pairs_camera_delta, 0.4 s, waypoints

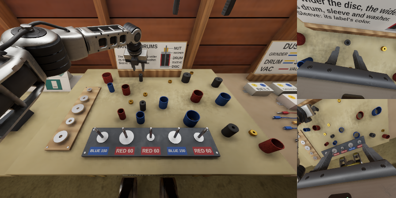R 113 -195 211, 1 64 77, 99 10 -10, 95. L -58 -179 586, 4 39 92, 99 9 -9, 43. Base. Head 0 47. Camera 1259, 0 -68 -73

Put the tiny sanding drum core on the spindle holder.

R: position x=+65 y=+8 z=+74 rotation rx=+2.8 ry=+4.4 rz=+4.2 grip=-7 | L: position x=+9 y=-9 z=+44 rotation rx=+6.1 ry=+0.7 rz=-0.6
